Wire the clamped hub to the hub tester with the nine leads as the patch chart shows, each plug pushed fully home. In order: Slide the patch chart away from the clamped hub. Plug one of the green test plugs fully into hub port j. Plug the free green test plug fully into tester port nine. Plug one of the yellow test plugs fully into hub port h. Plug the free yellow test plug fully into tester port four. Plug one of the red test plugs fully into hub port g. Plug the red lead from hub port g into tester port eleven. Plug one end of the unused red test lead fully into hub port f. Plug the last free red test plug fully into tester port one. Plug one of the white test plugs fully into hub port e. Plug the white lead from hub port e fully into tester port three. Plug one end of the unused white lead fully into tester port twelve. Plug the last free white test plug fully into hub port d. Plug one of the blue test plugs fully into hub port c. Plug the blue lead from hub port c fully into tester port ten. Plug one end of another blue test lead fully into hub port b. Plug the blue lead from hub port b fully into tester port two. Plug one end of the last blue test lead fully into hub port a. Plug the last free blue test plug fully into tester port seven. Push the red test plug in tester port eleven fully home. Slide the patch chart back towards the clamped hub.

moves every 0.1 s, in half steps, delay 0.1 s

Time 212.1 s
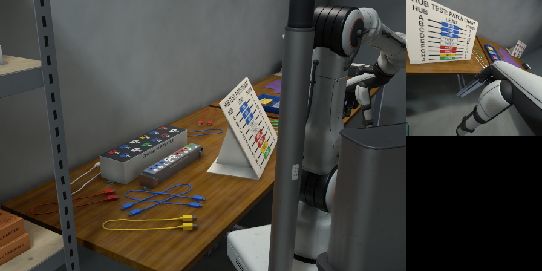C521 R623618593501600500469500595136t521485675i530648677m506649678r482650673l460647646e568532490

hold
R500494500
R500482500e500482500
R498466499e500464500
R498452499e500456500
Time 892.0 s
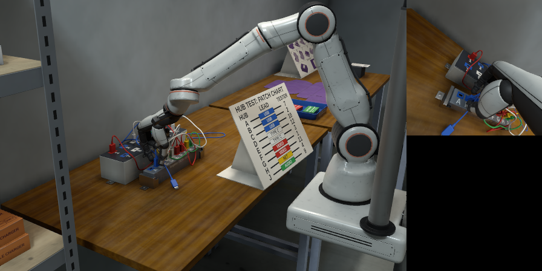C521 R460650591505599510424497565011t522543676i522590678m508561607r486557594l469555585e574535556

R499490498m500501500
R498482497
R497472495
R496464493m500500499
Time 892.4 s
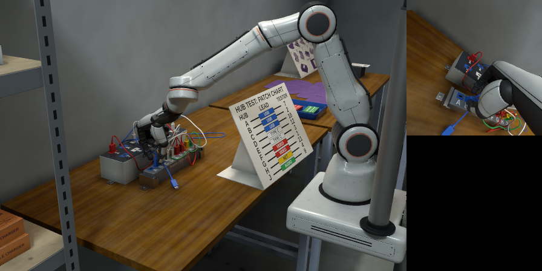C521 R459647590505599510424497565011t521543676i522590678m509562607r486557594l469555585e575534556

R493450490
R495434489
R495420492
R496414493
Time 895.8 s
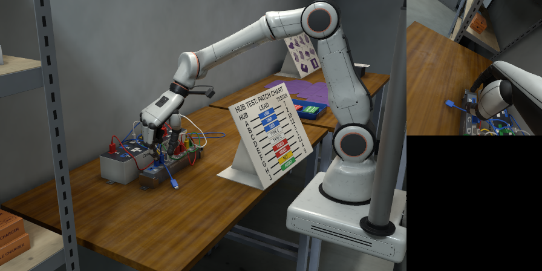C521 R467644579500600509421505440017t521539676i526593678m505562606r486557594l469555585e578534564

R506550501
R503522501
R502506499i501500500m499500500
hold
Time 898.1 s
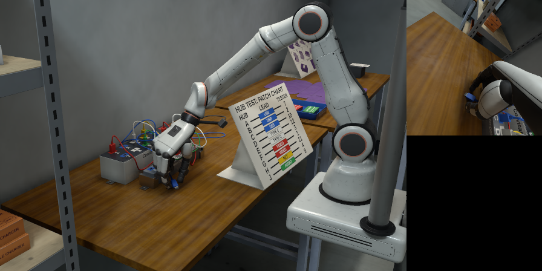C521 R475663576497600506424502435017t521539676i531593678m501562606r486557594l469555585e576536566

hold
Rt500504500
Rt500503500i499501500
Rt500503500
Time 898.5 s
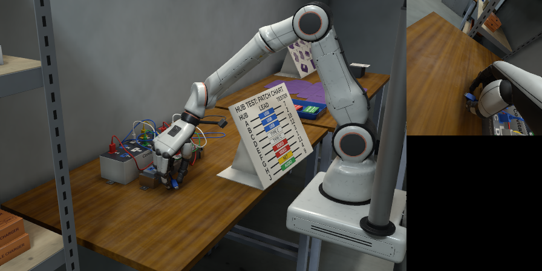C521 R475663576497600506424502435013t522544676i531594678m501562606r486557594l469555585e576536566

Rt500503500
Rt500503500i499506500
Rt500503500r499500500
Rt500503500i499506500
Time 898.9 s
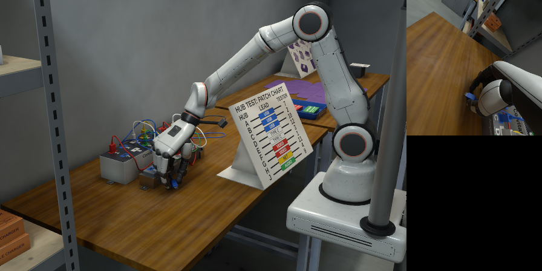C521 R475663576497600506424502435012t522548676i531599678m501562606r486557594l469555585e576536566

Rt500503500i499505500
Ri499505500
Rt500503500i499505500
Ri499504500
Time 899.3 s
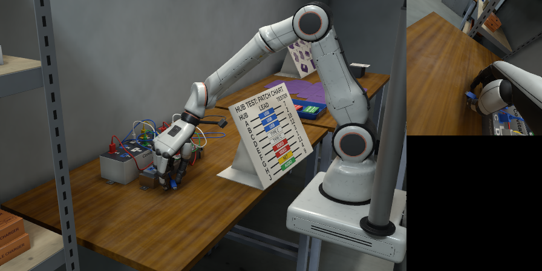C521 R475663576497600506424502435012t522551676i530606678m501562606r485557594l469555585e576536566

Rt499502500i499504500
Rt499502500i499504500
Ri499504500
Rt500502500
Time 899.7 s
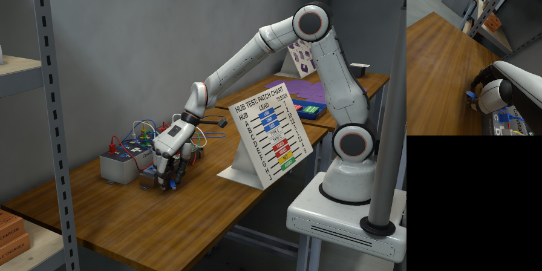C521 R475663576497600506424502435012t521553676i530612678m501562606r485557594l469555585e576536566

Rt500502500i499503500
Rt500502500
Rt500502500i499502500
Rt500502500i499502500
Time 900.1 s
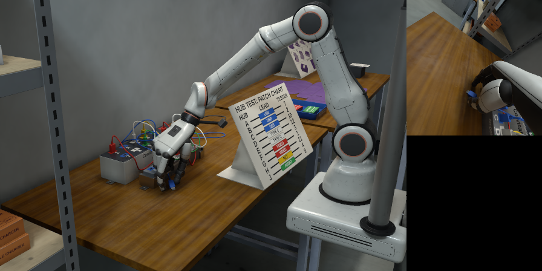C521 R475663576497600506424502435012t521555676i529615678m501562606r485557594l469555585e576536566

Rt500502500
Rt500502500i499501500
Rt500502500i499501500m501500500
Rt500502500
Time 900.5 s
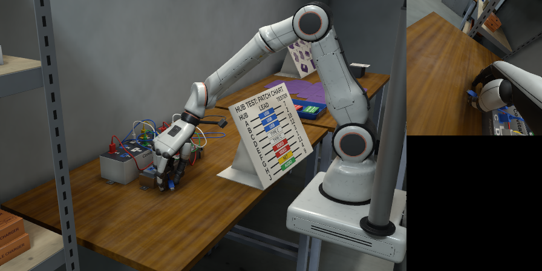C521 R475663576497600506424502435010t522558677i528617678m501562606r485557594l469555585e576536566

Rt500502500i499501500
Rt500500499i499497500m500500499l501500499
Rt500499500i499499500m499500500l501500500
Rt499501500i499496499
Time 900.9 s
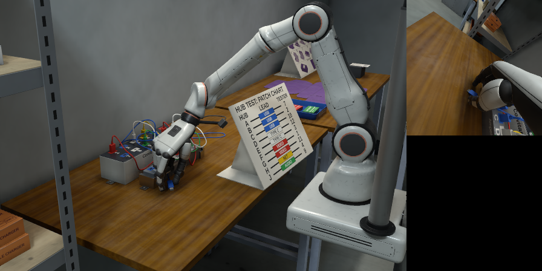C521 R475663576497600506424502435009t522559676i527616678m502562605r485557594l470555585e576536566

Rt499500501i499496500
Rt500501500
Rt500501500i499496500
hold
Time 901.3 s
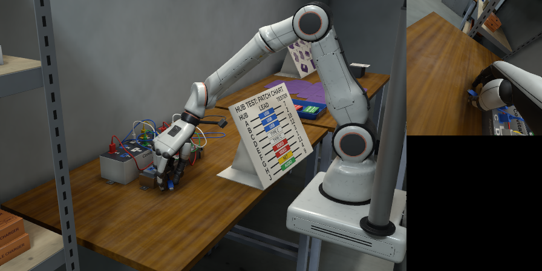C521 R475663576497600506424502435007t521559677i526614678m501561605r485557594l470555585e576536566

hold
Ri499497500m501500500
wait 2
Rt500498500i499497500m500501501
hold
Ri498497500
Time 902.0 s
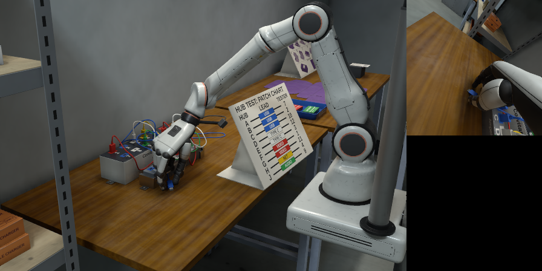C521 R475663576497600506424502435006t521559677i526612678m502561605r485557594l470555585e576536566

Rt500498500
Rt500498500
Ri499496500
Rt501500499i499499500r501500500
Rt501505498i499495499m500501498r501500498l501500498
Rt500502500i498497500m500501501r501500500l501500500
Rt499499501i498497500
